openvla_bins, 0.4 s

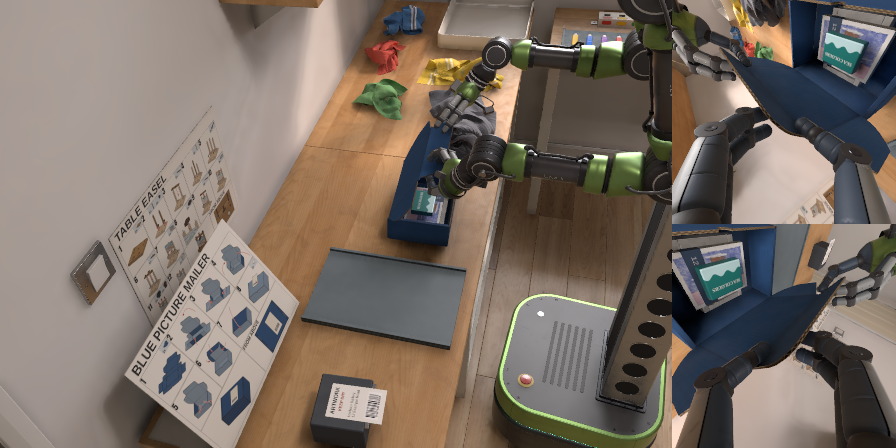R 273 -250 1636, -61 78 -13, 4 -14 -99, 27, tips 0 -23 146, 12 21 147, -12 20 146. L 235 -135 1522, -26 -29 92, -29 93 21, 25, tips 0 21 146, 12 -21 146, -12 -20 146. Base. Camera 1221, -10 -71 -70

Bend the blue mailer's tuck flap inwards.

135 138 135 163 80 132 21 128 129 128 128 128 128 128 128 128 136 138 136 114 116 184 18 128 127 128 128 128 128 128 128 128 128 128 128
